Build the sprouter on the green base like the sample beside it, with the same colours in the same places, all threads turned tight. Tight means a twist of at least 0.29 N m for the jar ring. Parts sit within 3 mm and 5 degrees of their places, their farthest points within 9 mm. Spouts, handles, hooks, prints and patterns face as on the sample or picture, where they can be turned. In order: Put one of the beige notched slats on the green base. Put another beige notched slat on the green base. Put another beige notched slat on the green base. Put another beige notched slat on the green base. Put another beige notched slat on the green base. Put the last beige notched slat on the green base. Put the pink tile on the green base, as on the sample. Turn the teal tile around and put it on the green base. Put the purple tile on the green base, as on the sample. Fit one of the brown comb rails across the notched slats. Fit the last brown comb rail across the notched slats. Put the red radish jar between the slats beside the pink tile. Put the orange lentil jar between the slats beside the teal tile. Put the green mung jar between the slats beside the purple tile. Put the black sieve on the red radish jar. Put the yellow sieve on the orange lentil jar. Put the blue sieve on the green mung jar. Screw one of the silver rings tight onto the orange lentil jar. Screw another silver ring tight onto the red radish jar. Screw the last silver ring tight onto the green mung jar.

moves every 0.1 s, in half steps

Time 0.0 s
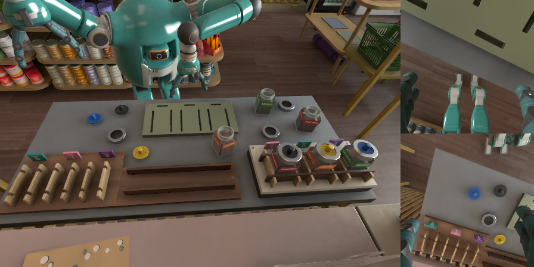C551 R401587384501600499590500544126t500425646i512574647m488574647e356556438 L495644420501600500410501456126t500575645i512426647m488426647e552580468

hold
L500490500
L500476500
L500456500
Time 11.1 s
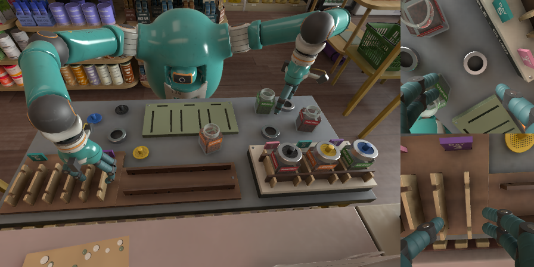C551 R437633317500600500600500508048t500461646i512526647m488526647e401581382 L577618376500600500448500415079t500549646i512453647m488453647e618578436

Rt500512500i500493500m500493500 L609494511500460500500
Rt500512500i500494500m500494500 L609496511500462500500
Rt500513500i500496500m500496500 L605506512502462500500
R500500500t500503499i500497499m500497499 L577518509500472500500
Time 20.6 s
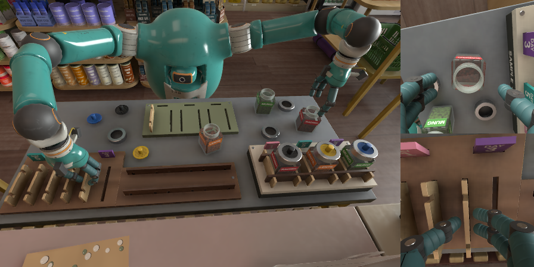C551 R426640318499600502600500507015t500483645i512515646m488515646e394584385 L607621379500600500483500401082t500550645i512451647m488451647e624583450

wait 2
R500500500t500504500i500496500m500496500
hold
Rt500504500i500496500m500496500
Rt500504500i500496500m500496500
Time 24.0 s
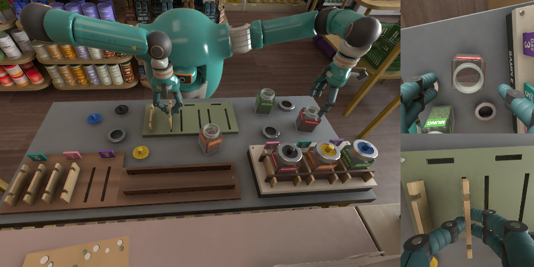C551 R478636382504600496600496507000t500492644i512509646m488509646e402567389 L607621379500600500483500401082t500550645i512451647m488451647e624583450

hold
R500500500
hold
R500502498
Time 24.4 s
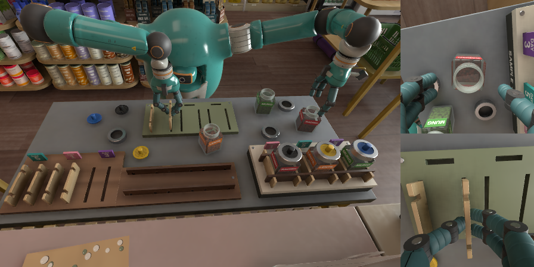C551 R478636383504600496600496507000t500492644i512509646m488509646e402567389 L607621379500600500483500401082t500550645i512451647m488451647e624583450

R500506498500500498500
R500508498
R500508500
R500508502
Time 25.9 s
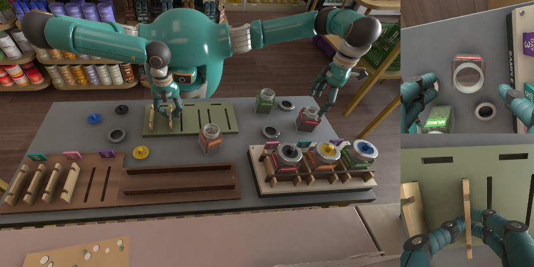C551 R478640382505600501600495507000t500492644i512509646m488509646e402571387 L607621379500600500483500401082t500550645i512451647m488451647e624583450

Rt500500501i500500501m500500501
Rt500499500i500501500m500502500
Rt500498500i500503500m500503500
Rt500497499i500503499m500503499
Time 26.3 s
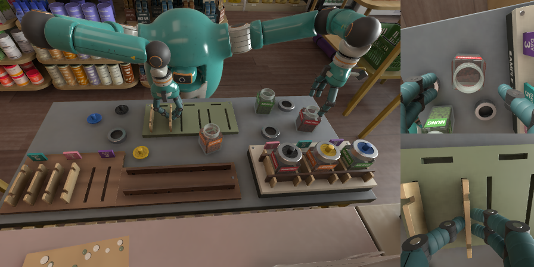C551 R478640382505600501600495507005t500489645i512511646m488511646e401570387 L607621379500600500483500401082t500550645i512451647m488451647e624583450

Ri500503499
R500502500i500502500m500502500
Rt500498500i500502500m500502500
R500486500t500497501i500502501m500502501
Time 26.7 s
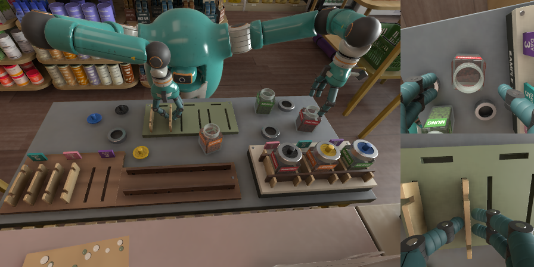C551 R478640382505600501600495507010t500486644i512514646m488514646e402571387 L607621379500600500483500401082t500550645i512451647m488451647e624583450

R498460498m500502501e497482512
R479450479e483480521
R451458453500498502500i500501500m500501500
R430474432t500499500
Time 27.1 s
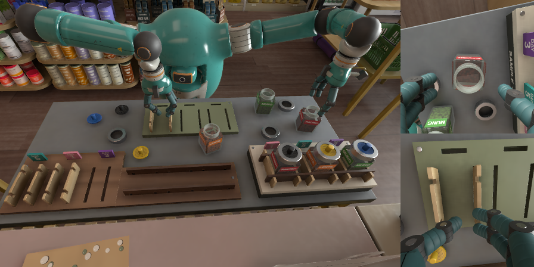C551 R472631375505600501600495508014t500484645i512515646m488515647e397568391 L607621379500600500483500401082t500550645i512451647m488451647e624583450

R423490423498500502500
R421500421498500504500
R421500423
R421500423e477514509
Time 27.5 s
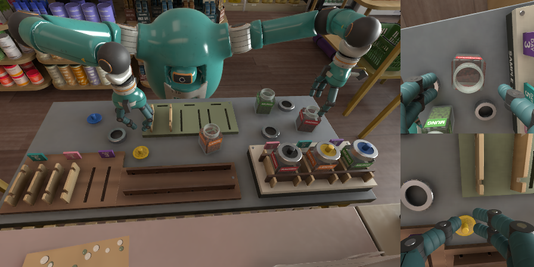C551 R455630358503600502600497508015t500484645i512515646m488515646e388573394 L607621379500600500483500401082t500550645i512451647m488451647e624583450

R421500423498500504500e483508509
R421500423
R421502423
R421500423498500502500
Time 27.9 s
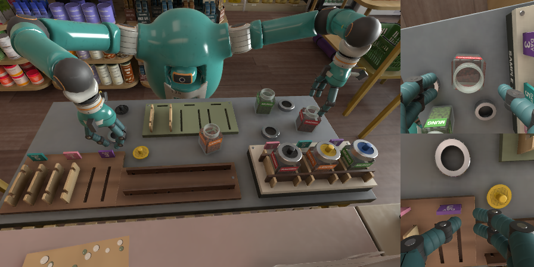C551 R438630341502600502600498508015t500483645i512515646m488515646e385577394 L607621379500600500483500401082t500550645i512451647m488451647e624583450

R423500425498500504500
R423502425
R423502423498500504500e523508479
R430514430
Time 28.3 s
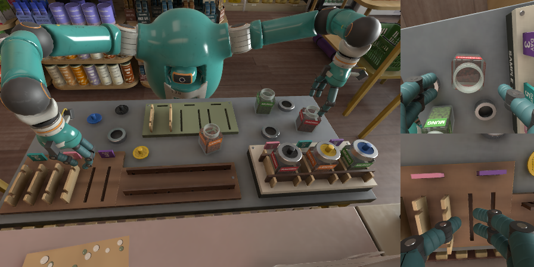C551 R421630324501600502600499508015t500483645i512515646m488515646e388580391 L607621379500600500483500401082t500550645i512451647m488451647e624583450

R442530443498500504500
R462542462
R483542483
R498532498
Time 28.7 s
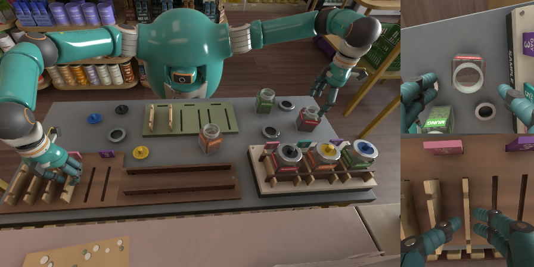C551 R415639317500600502600500508015t500483645i512515646m488515646e391585387 L607621379500600500483500401082t500550645i512451647m488451647e624583450

R502514502
hold
hold
R500500500t500504500i500496500m500495500
hold
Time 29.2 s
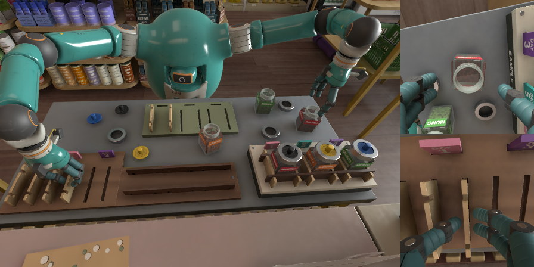C551 R415640317499600501600500508014t500484645i512515646m488515646e390585387 L607621379500600500483500401082t500550645i512451647m488451647e624583450

Ri500496500
Rt500504500i500495500m500495500
Rt500504500m500495500
Ri500495500m500495500
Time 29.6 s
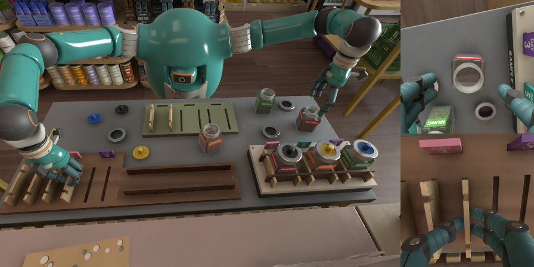C551 R415640317499600501600500508004t500488645i512510647m488510647e390585387 L607621379500600500483500401082t500550645i512451647m488451647e624583450

Rt500501500i500499500m500499500
Rt500512494i500491496m500491495
Rt500523487i500483491m500482490
Rt500530481i500477487m500476487
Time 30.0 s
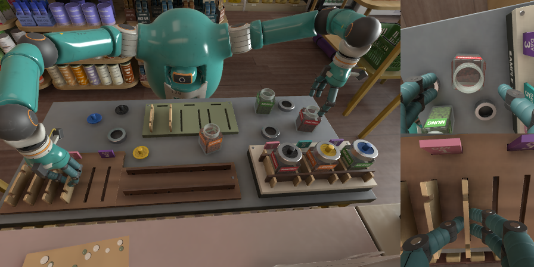C551 R415640317499600501600500508001t500490645i512508646m488508646e390585387 L607621379500600500483500401082t500550645i512451647m488451647e624583450

R500488500
R502466500
R515448513m500476487
R538442534i500477488e495468518
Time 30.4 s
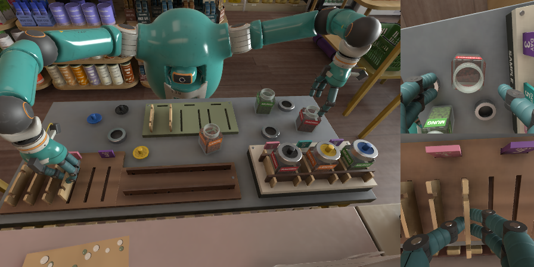C551 R416634318499600501600500508000t500491644i512508646m488508646e390583388 L607621379500600500483500401082t500550645i512451647m488451647e624583450

R559450550500500498500e489466523
R572468562e487472523
R578484567500500498500e485482521
R580492567498500496500e489484517
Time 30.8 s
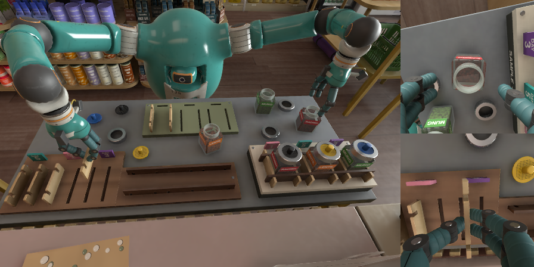C551 R430626331500600500600500508000t500491644i512508646m488508646e388577392 L607621379500600500483500401082t500550645i512451647m488451647e624583450

R580492567e497482512
R578494569
R580492569500500496500
R580494569
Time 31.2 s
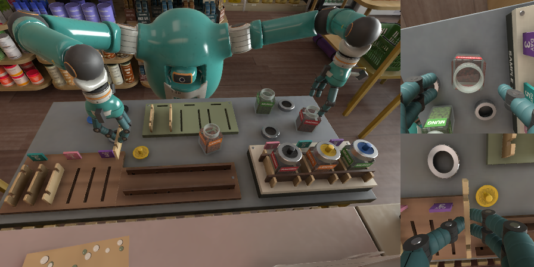C551 R447625347501600498600499508000t500491644i512508646m488508646e388573394 L607621379500600500483500401082t500550645i512451647m488451647e624583450

R580494569e522476499
R580492569500500498500
R580492569500500496500
R580494569500500496500
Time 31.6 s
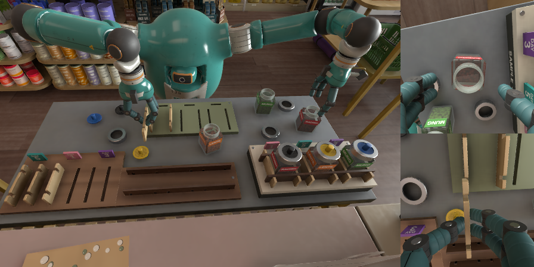C551 R465623362503600497600498508000t500491644i512508646m488508646e394568393 L607621379500600500483500401082t500550645i512451647m488451647e624583450

R578498569
R578504569500500498500e551476489
R576518565e553478489
R568540560500500498500
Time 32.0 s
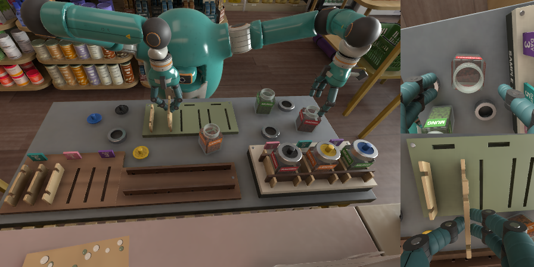C551 R481625377503600496600497507000t500491644i512508646m488508646e405564390 L607621379500600500483500401082t500550645i512451647m488451647e624583450

R549554543
R523556521500500498500
R508540505
R502518502
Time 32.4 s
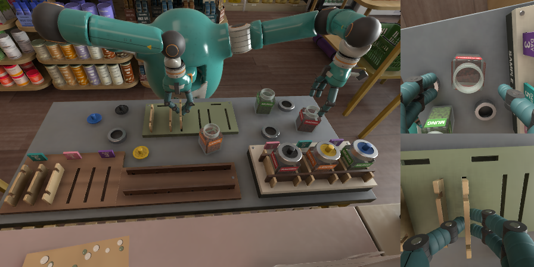C551 R488635383504600495600496507000t500491644i512508646m488508646e411566386 L607621379500600500483500401082t500550645i512451647m488451647e624583450

hold
hold
hold
R498502498500498498500
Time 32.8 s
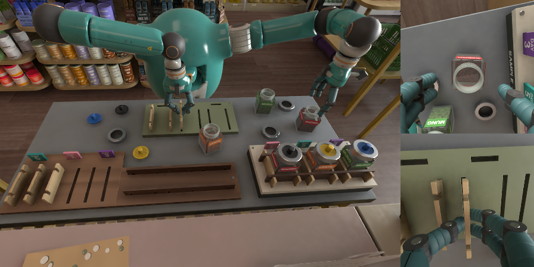C551 R488636383505600495600496508000t500491644i512508646m488508646e411566386 L607621379500600500483500401082t500550645i512451647m488451647e624583450

R498504498
R500508498
R500508500
R500508502
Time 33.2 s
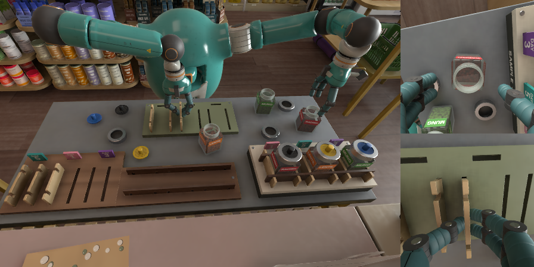C551 R488637383505600495600495508000t500491644i512508646m488508646e411567386 L607621379500600500483500401082t500550645i512451647m488451647e624583450

R500506504
R500506502502500500500
R500506498506500500500
R500510496506500500500
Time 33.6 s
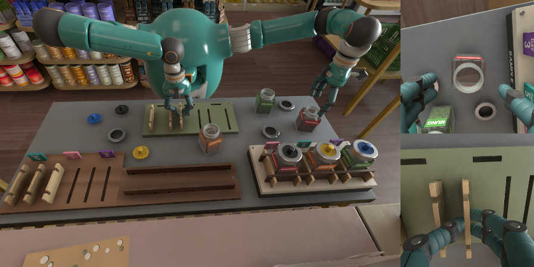C551 R488639383505600498600495508000t500491644i512508646m488508646e411568385 L607621379500600500483500401082t500550645i512451647m488451647e624583450

R502512494506500502500
hold
hold
hold
Rt500515493i500488495m500487495
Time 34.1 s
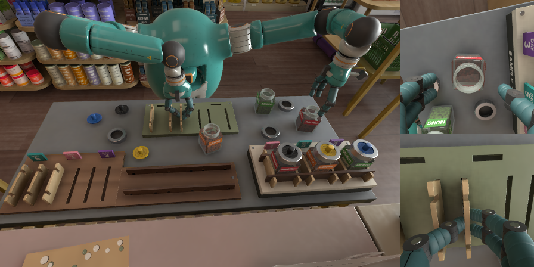C551 R488640383505600500600495508000t500491644i512508646m488508646e411569384 L607621379500600500483500401082t500550645i512451647m488451647e624583450

Rt500499500i500499500m500499500
Rt500498500i500501500m500501500
Rt500498500i500503500m500503500
Rt500498499i500504499m500504499
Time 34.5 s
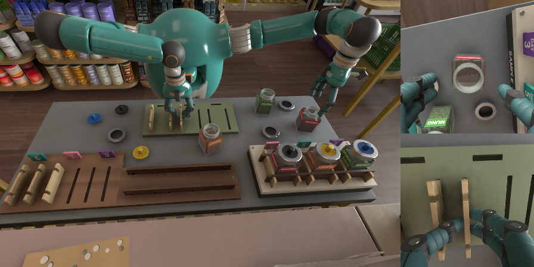C551 R488640383505600500600495508005t500488645i512510646m488510647e411569384 L607621379500600500483500401082t500550645i512451647m488451647e624583450

Rt500497500
hold
Ri500503501m500503501
R498488500t500498501m500503501e496490506
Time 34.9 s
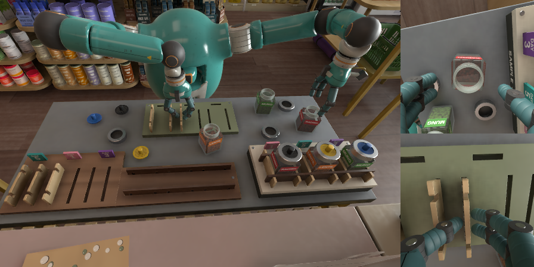C551 R488640383505600500600495508011t500485645i512513646m488513646e411569384 L607621379500600500483500401082t500550645i512451647m488451647e624583450

R498464500e495484510
R481452485e479486515
R452458463i500501500e455494521
R429472446t500499500e439506522
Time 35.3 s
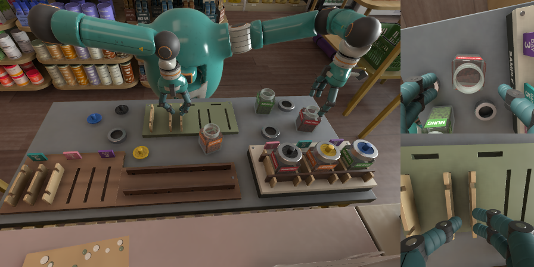C551 R483632379505600500600495508014t500484645i512515647m488515647e406567388 L607621379500600500483500401082t500550645i512451647m488451647e624583450

R418488439500500502500e439518518
R416498435e443520518
R416500435e449522517
R416500437500500502500e459518517
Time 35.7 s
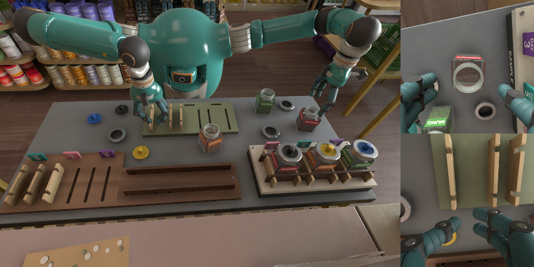C551 R465630365504600501600496508015t500483645i512515647m488515647e393571392 L607621379500600500483500401082t500550645i512451647m488451647e624583450

R416502437500500504500
R416500437498500504500
R416500437
R418500437
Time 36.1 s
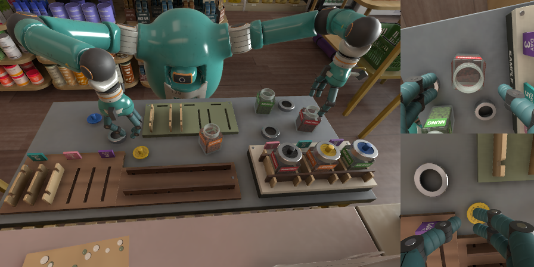C551 R447630351503600501600497508015t500483645i512515647m488515647e385575395 L607621379500600500483500401082t500550645i512451647m488451647e624583450

R418500437498500502500e484510507
R416500437498500504500e492506502
R416500437e498506498
R418502437500502504500
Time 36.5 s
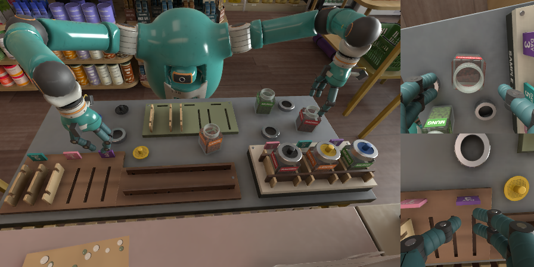C551 R429630337502600501600498508015t500483645i512515647m488515647e383577395 L607621379500600500483500401082t500550645i512451647m488451647e624583450

R418500437
R418500437498500502500
R416504439
R427516446498500504500
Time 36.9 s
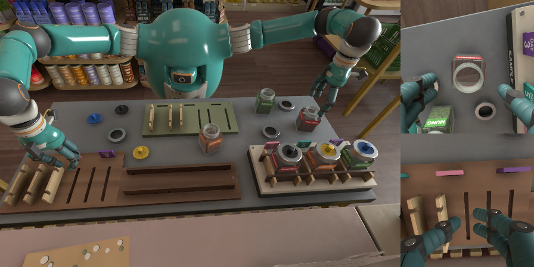C551 R412630323501600502600498508015t500483645i512515647m488515647e386581392 L607621379500600500483500401082t500550645i512451647m488451647e624583450

R443532457
R462542472
R483542487
R498530496e498506502
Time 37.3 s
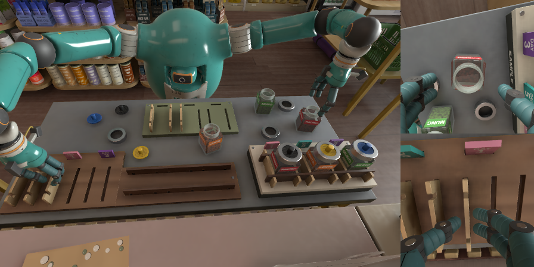C551 R403638316500600501600500508015t500483645i512515647m488515647e388586388 L607621379500600500483500401082t500550645i512451647m488451647e624583450

hold
R502500500
hold
hold
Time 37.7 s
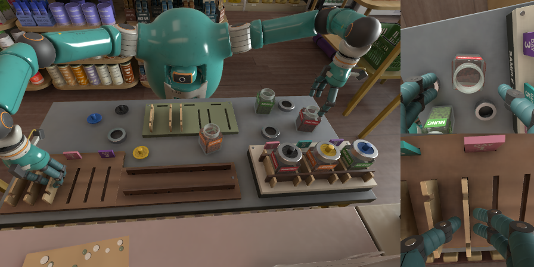C551 R403640316500600501600500508015t500483645i512515647m488515647e387586388 L607621379500600500483500401082t500550645i512451647m488451647e624583450

Rt500505500i500495500m500495500
hold
Ri500495500m500495500
Rt500505500i500495500m500494500
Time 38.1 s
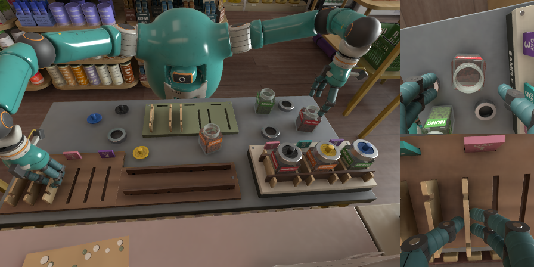C551 R403640316500600501600500508006t500488645i512511647m488511647e387586388 L607621379500600500483500401082t500550645i512451647m488451647e624583450

Rt500505500i500495500m500495500
Rt500499500i500495500m500497500
Rt500511495i500491496m500491496
Rt500523487i500483491m500482490
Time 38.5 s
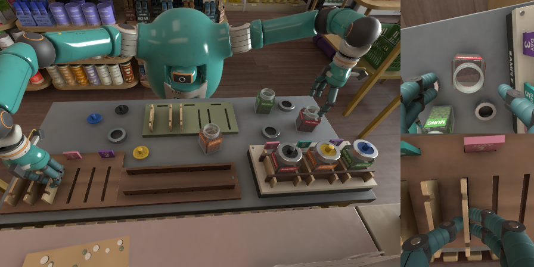C551 R403640316500600501600500507002t500489646i512508647m488508647e387586388 L607621379500600500483500401082t500550645i512451647m488451647e624583450

R500502500t500532479i500478486m500476486
Rt500530480i500478487m500477487
R500488500t500530481i500477487m500476487
R500466502
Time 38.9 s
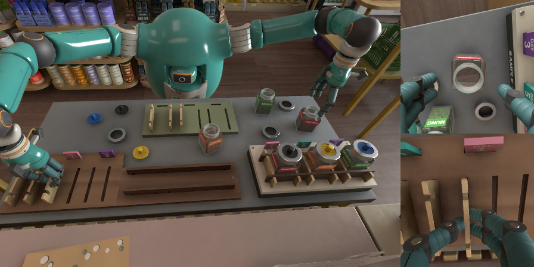C551 R403638316500600501600500508000t500491644i512508646m488508646e388586388 L607621379500600500483500401082t500550645i512451647m488451647e624583450

R517448511
R544442527
R567452542500500498500
R581470551e489472523
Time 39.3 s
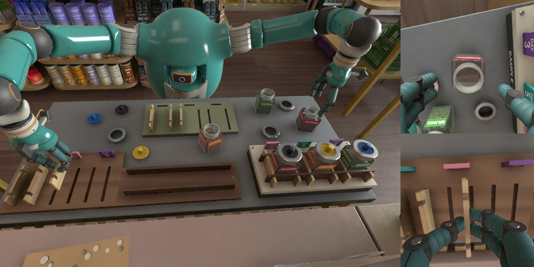C551 R414627323500600501600500507000t500491644i512508646m488508646e387581391 L607621379500600500483500401082t500550645i512451647m488451647e624583450

R590484555498500498500
R590492557
R590492557500500496500
R590494557
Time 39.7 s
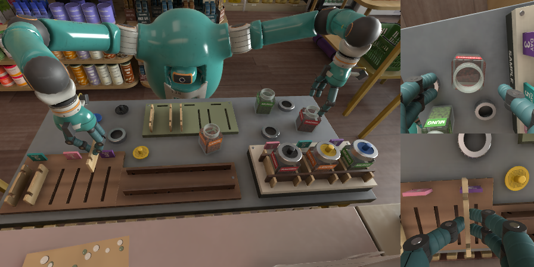C551 R433625336501600499600499507000t500491644i512508646m488508646e385577394 L607621379500600500483500401082t500550645i512451647m488451647e624583450

R590494557500500496500e512480501
R590494557
R590494559500500498500
R590496557500500498500
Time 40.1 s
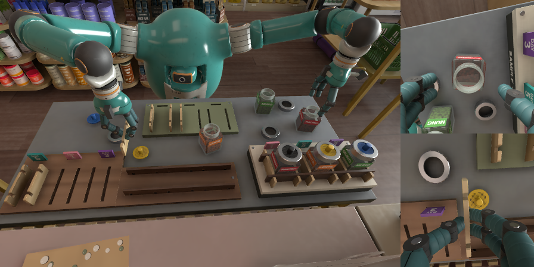C551 R452624349501600498600499507000t500491644i512508646m488508646e389573393 L607621379500600500483500401082t500550645i512451647m488451647e624583450

R590494557500500496500e535480488
R590494557e539476490
R590494559500500498500e545478487
R590494559e551480485
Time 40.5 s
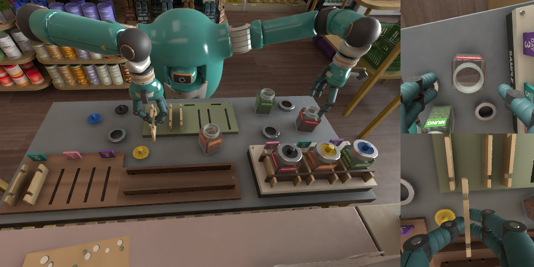C551 R471623362503600497600498507000t500491644i512508646m488508646e398568390 L607621379500600500483500401082t500550645i512451647m488451647e624583450

R590492557500498498500e555478487
R590494559500498496500e561478488
R588498559e564480490
R588506557500500498500e570480492
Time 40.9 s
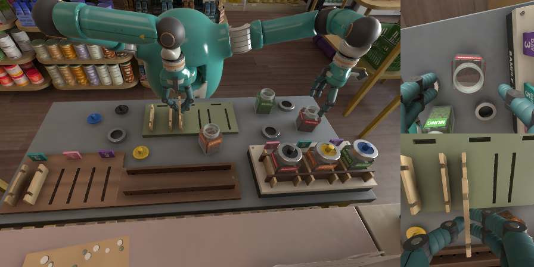C551 R491622375504600496600496508000t500491644i512508646m488508646e412563388 L607621379500600500483500401082t500550645i512451647m488451647e624583450

R583520553498500498500
R575542549
R554554537500500498500
R527554516
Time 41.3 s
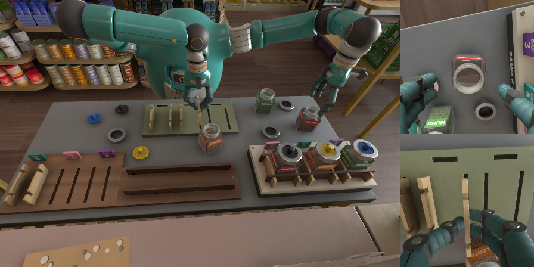C551 R505632384504600495600496508000t500491644i512508646m488508646e427563385 L607621379500600500483500401082t500550645i512451647m488451647e624583450

R508540505
R500518502
hold
hold
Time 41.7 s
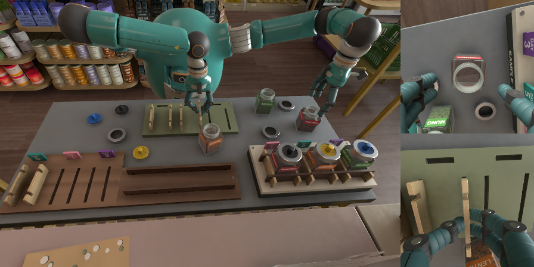C551 R505635384505600495600495508000t500491644i512508646m488508646e428565384 L607621379500600500483500401082t500550645i512451647m488451647e624583450

R502504498500500502500
R502508498
R502510498
R500508500e504498502
